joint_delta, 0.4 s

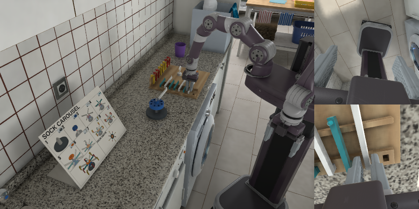R joints 80 56 25 82 1 17 69, 134 -589 49, 0 0 -100, -50 86 0, 17. L joints -6 14 17 117 0 32 6, 383 156 280, 0 0 -100, 0 -100 0, 94. Torso joints 919. Base. Camera 1162 421 971, -48 -64 -59, -80 60 0

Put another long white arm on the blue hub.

R499514501489499495503500 B500500500
